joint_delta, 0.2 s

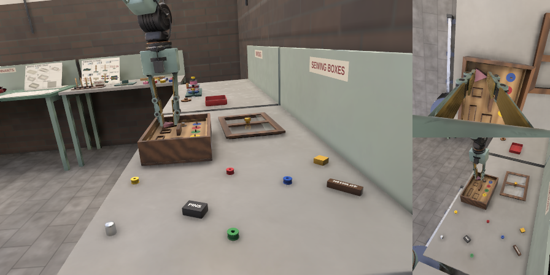R joints 25 42 90 0 48 -24, 797 -360 82, 0 0 -100, -1 -100 0, 36. Torso joints 22. Base. Camera -211 -519 328, 95 3 -31, 0 -100 -9

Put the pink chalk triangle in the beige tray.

R500501500501499500491 B500500500
